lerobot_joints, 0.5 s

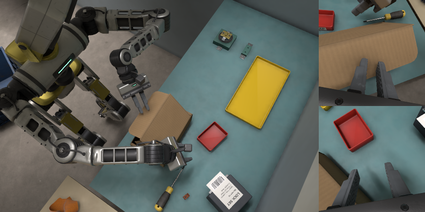R joints 88 8 -76 41 -88 65 -24, 668 -7 107, 33 48 -81, 82 -58 0, 44. L joints 89 35 -69 123 -116 85 57, 453 35 188, 61 -32 -73, -47 -88 0, 16. Torso joints 293. Base. Camera 744 -248 1099, -25 32 -91, 84 55 -3
{"right_j1.pos": 88.2, "right_j2.pos": 7.8, "right_j3.pos": -75.6, "right_j4.pos": 41.3, "right_j5.pos": -87.6, "right_j6.pos": 65.2, "right_j7.pos": -24.5, "right_grip.pos": 40, "left_j1.pos": 89.5, "left_j2.pos": 34.5, "left_j3.pos": -69.3, "left_j4.pos": 122.6, "left_j5.pos": -116.4, "left_j6.pos": 84.6, "left_j7.pos": 57.4, "left_grip.pos": 15, "t1.pos": 292.8, "forward.pos": 0.0, "left.pos": 0.0, "turn_left.pos": 0.0}

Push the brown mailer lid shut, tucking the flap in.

{"right_j1.pos": 85.4, "right_j2.pos": 6.1, "right_j3.pos": -78.5, "right_j4.pos": 47.0, "right_j5.pos": -91.2, "right_j6.pos": 61.1, "right_j7.pos": -17.1, "right_grip.pos": 40, "left_j1.pos": 85.5, "left_j2.pos": 35.2, "left_j3.pos": -71.9, "left_j4.pos": 122.3, "left_j5.pos": -121.2, "left_j6.pos": 81.4, "left_j7.pos": 56.9, "left_grip.pos": 15, "t1.pos": 292.7, "forward.pos": 0.2, "left.pos": 0.0, "turn_left.pos": 0.0}
